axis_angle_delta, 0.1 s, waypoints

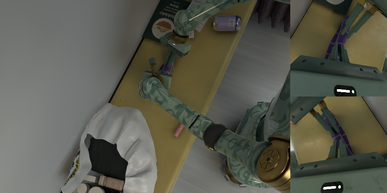R 588 -32 720, 13 60 -79, 97 -22 0, 8. L 591 18 711, 16 -60 -79, -97 -25 -1, 8. Base. Camera 267 389 1890, 27 -20 -94, -87 -47 -15

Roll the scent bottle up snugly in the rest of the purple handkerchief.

right position: -0.5 -0.1 -0.5; rotation: 0.31 0.10 0.95 0.4; gripper: 0.9
left position: 0.8 0.0 -0.7; rotation: 0.43 0.09 0.90 1.0; gripper: 0.9
base: 0.0 0.0 0.0
